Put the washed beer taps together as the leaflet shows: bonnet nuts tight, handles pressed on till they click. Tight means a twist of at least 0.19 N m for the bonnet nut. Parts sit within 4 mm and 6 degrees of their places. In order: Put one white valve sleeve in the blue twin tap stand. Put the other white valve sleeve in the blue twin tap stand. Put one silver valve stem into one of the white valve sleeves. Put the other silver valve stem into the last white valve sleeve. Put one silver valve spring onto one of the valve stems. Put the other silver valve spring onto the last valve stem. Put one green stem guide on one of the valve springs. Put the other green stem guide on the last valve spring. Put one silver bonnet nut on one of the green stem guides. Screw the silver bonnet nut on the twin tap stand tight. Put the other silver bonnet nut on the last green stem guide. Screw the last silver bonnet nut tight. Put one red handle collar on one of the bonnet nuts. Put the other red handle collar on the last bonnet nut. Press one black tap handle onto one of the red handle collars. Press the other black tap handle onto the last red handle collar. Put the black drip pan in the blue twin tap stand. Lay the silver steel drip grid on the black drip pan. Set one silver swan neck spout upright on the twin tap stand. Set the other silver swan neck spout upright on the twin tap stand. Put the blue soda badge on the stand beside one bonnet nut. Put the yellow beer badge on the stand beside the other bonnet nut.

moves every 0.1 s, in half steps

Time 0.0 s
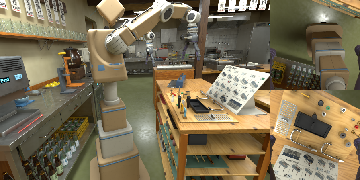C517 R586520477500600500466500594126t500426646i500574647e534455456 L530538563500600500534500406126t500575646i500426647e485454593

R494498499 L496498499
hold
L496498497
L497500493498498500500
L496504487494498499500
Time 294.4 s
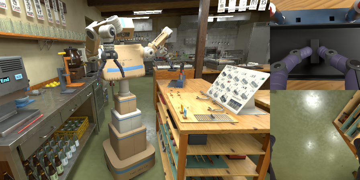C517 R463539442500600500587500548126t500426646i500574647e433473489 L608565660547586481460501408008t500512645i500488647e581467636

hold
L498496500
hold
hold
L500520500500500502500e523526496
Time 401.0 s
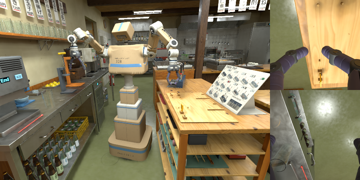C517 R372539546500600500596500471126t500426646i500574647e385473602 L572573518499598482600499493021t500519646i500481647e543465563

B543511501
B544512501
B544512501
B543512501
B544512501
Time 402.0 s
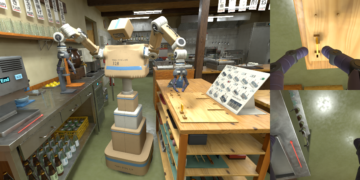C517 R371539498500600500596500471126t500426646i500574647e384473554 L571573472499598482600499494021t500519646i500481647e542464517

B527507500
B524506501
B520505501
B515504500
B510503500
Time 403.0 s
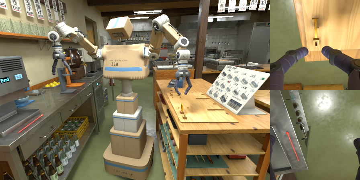C517 R370539486500600500596500471126t500426646i500574647e383473540 L571573460499598482600499494021t500519646i500481647e542464502

L502536502500498500500e492536470
L504542503e496540469
L504540503e498540471
L501532504e494536476
L499520504e493526482
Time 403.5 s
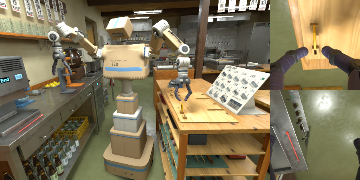C517 R370539486500600500596500471126t500426646i500574647e383473540 L572584460500598483600500495021t500519646i500481647e540474495

L499508504e496516489
L500500502500500500500
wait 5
L498496502
hold
hold
hold
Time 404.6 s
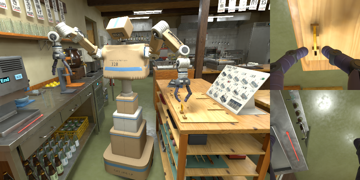C517 R370539486500600500596500471126t500426646i500574647e383473540 L572585460499598483600500495021t500519646i500481647e540475494

L499512504
L499528504500500502500
L500530502
L500526502e497530485
L499520504e489530485
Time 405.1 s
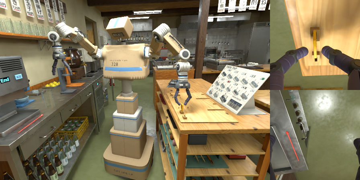C517 R370539486500600500596500471126t500426646i500574647e383473540 L572592460499598483600501495021t500519646i500481647e541481491

L499512504e490526488
L499504504e493512495
hold
hold
Lt500496500i500505500
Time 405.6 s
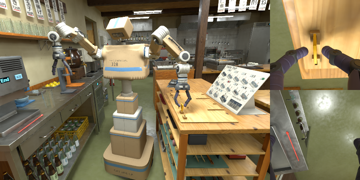C517 R370539486500600500596500471126t500426646i500574647e383473540 L572594460499598483600501495021t500519646i500481647e540484490

hold
Lt500496500i500505500
Lt500496500i500505500
Lt500496500i500505500
Lt500496500i500505500
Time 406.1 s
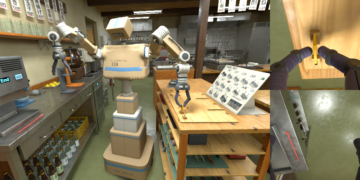C517 R370539486500600500596500471126t500426646i500574647e383473540 L572594460499598483600501495007t500512646i500489647e540484490

Lt500496500i500505500
Lt500496500i500505500
Lt500499500i500502499
Lt500493497i500513494
Lt500485492i500523487
Lt500480488i500530481
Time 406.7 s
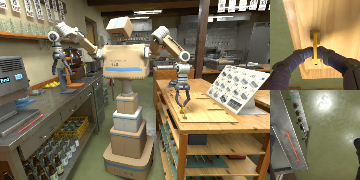C517 R370539486500600500596500471126t500426646i500574647e383473540 L572594460499598483600501495000t500509645i500493646e540484490

Li500529482
Lt500480489
Lt500481490
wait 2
L500472502
L502446502
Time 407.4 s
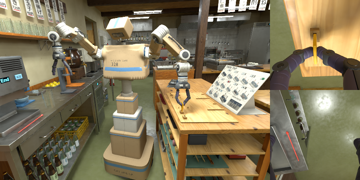C517 R370539486500600500596500471126t500426646i500574647e383473540 L572590460499598483600501495000t500508645i500493646e539482491

L509422508500504500500
L518406514500506500500
L526400515500508500500
L528400514502512500500
L528400514502516500500
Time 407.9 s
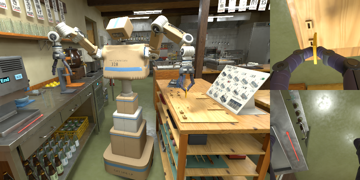C517 R370539486500600500596500471126t500426646i500574647e383473540 L578565463497598483599501487000t500508645i500493646e540467500

L528400514500516500500
L529398516500516500500
L529398516502518500500
L528400514502516500500
L528404514500514500500
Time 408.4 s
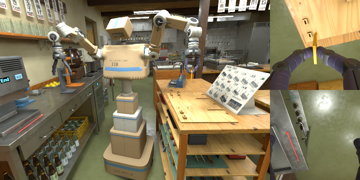C517 R370539486500600500596500471126t500426646i500574647e383473540 L586538466495598483596500472000t500508645i500493646e545456512

L522418513500510500500
L518434512500506500500
L513452509
L507468505
L501482504
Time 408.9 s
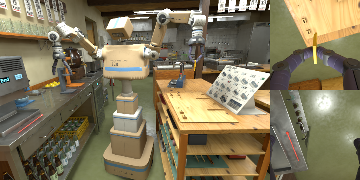C517 R370539486500600500596500471126t500426646i500574647e384473540 L590525468494598484595500468000t500508645i500493646e551451520

hold
hold
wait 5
B499500503
B495500510
B489500521
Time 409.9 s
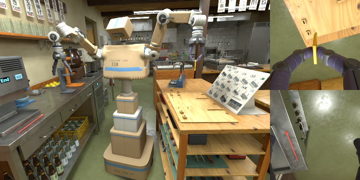C517 R372539485500600500596500473126t500426646i500574647e384473540 L592525470494599484595500469000t500508645i500493646e553451523

B483500533
B477499543
B471499553
B468499559
B464498567
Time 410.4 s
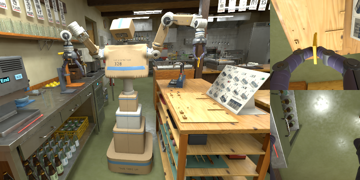C517 R394539482500600500600500490126t500426646i500574647e396473538 L613524506497598483599500487000t500508645i500493646e565451551

B462498572
L495496503500502500500 B460498576
B458497578
L497496504500500500500 B459497575
B459498576
